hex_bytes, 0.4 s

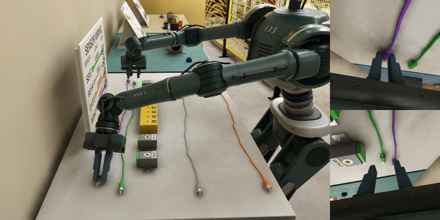R -148 500 1347, -10 82 56, -99 -2 -15, 35. L -180 551 672, -10 75 -65, 99 0 -15, 13. Base. Camera 568, 0 45 89, 100 0 0

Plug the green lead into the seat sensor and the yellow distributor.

800800800800800800ADF7C67EA82D7F6804800B9B800800800
